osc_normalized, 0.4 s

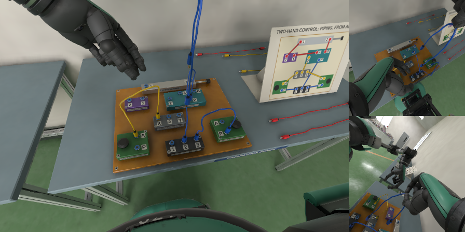R 412 -117 1246, 1 40 -92, 2 91 40, 0, tips 18 39 107, 19 52 108, 6 45 62, -10 43 56, -22 41 51. L 362 9 1141, -47 -47 -75, -88 20 43, 31, tips 15 -24 124, 24 -70 126, 6 -70 126, -10 -40 66, -21 -39 60. Base. Head -11 49. Camera 116 -15 1318, 57 -13 -81, -20 -98 2

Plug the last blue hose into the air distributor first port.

[0.000, 0.000, 0.000, 0.000, 0.000, 0.000, 1.00, 0.000, 0.000, 0.000, 0.000, 0.000, 0.000, 0.000, 0.000, 0.000, 0.000, 0.000, 0.000, 0.000, 0.000, 0.000, -0.150, -0.326, -0.101, 0.353, -0.088, 0.438, 0.36, 0.000, 0.000, 0.000, 0.000, 0.000, 0.000, 0.000, 0.000, 0.000, 0.000, 0.000, 0.000, 0.000, 0.000, 0.000, 0.000, 0.000, 0.000, 0.000, 0.000]
